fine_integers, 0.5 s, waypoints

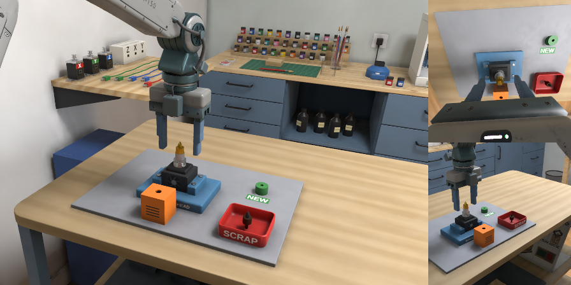R 629 124 922, 0 0 -100, 17 -99 0, 64. Camera 51 -259 1239, 81 43 -41, 48 -88 4
62871,12366,92248,-31279,-2687,38,6417

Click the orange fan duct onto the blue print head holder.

60730,12048,96034,-26870,-16266,29,7817
